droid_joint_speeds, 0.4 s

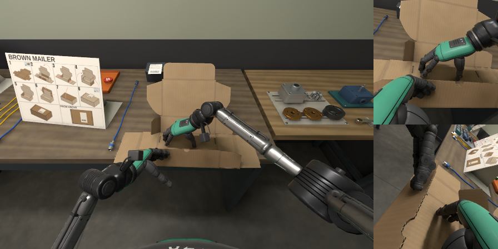R joints 42 17 -51 76 68 -65 -48, 475 25 15, 1 2 -100, 11 99 2, 96, tips 15 -10 123, 21 104 125, 3 108 125, -13 107 122, -28 104 102. L joints -23 16 -11 134 25 -58 45, 341 64 69, 3 -70 -71, -98 -17 13, 96, tips 15 12 123, 21 -106 124, 5 -104 126, -12 -105 122, -28 -104 102. Torso joints 355. Base. Head 0 46. Camera 91 -1 552, 68 0 -74, 0 -100 0

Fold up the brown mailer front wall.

[0.00, 0.00, 0.00, 0.01, 0.00, 0.00, 0.01, 0.10, 0.000, 0.000, 0.000, 0.000, 0.000, 0.000, 0.003, -0.005, 0.002, 0.000, 0.000, 0.000, 0.000, 0.000, 0.000, -0.24, 0.24, 0.24, 0.02, 0.48, 0.32, -0.27, 0.00, 0.000, 0.000, 0.000, 0.000, 0.000, 0.000, 0.000, -0.005, -0.003, 0.001, -0.003, -0.001, 0.000, 0.000, 0.000, 0.000, 0.000, 0.000, 0.000, 0.00, 0.00]
